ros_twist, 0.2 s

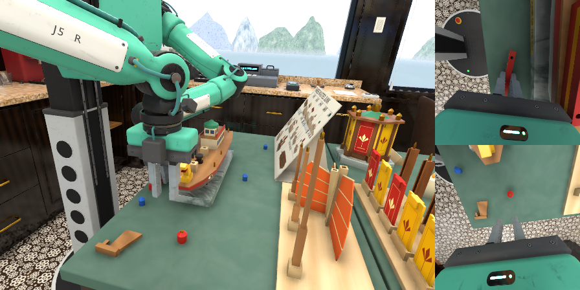R 403 -378 948, 0 0 -100, 100 3 0, 23. L 269 -122 816, 6 21 -98, 97 -23 1, 11. Base. Camera 586 -742 1200, -22 91 -36, 97 25 4

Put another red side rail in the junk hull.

right_twist: {linear: {x: 0.000, y: 0.000, z: 0.000}, angular: {x: 0.00, y: 0.00, z: 0.00}}
right_gripper: {position: 0.023}
left_twist: {linear: {x: 0.002, y: 0.000, z: 0.101}, angular: {x: 0.00, y: 0.00, z: 0.00}}
left_gripper: {position: 0.000}
cmd_vel: {linear: {x: 0.000, y: 0.000}, angular: {z: 0.00}}
